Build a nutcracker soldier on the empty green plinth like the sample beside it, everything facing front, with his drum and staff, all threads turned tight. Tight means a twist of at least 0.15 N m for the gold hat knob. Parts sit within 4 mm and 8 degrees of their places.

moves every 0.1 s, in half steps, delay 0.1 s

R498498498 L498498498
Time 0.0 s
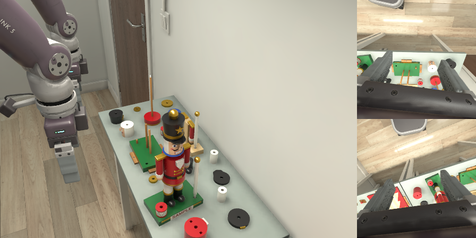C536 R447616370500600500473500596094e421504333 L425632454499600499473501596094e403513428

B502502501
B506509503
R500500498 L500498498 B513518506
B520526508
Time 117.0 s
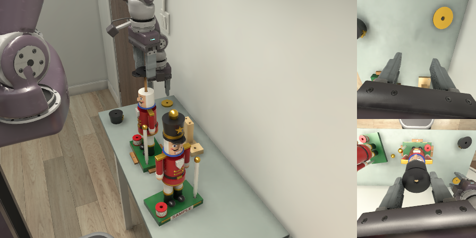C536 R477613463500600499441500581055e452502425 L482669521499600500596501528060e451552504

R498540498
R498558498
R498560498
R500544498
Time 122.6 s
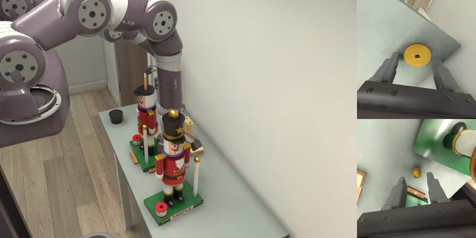C536 R497685434500600499459499409043e487558426 L492695544510599490569500572071e442596515

L498502496e496510496
hold
L498496498500502500478
hold
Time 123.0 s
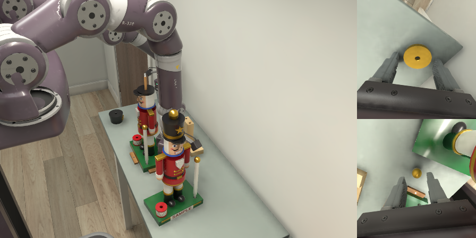C536 R497685434500600499459499409043e487558426 L492696544510599490569500572071e442598514

hold
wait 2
L496498496500498500496
hold
L496498496500500500500
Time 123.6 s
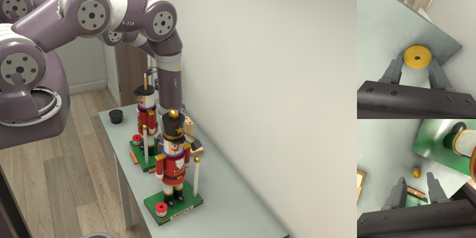C536 R497685434500600499459499409043e487558426 L492696544510599490570500572052e441599514

hold
L498492496
L498470494e519444513
L498442492
L495418482
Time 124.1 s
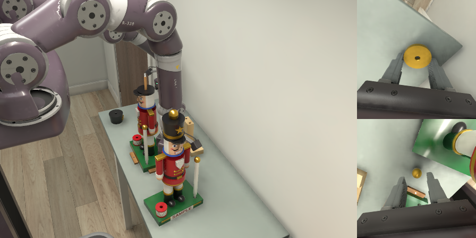C536 R497685434500600499459499409043e487558426 L492694544510599490569500572052e443594515

L492410468
R498498498 L489406448
L487408433
L486414423
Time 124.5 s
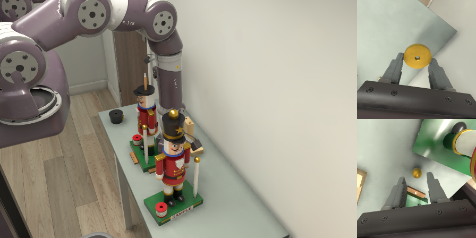C536 R497685434500600499459499409043e487558426 L491676538511599491569499572052e448566516

L486416417
L486418415
L486418415
L486420415
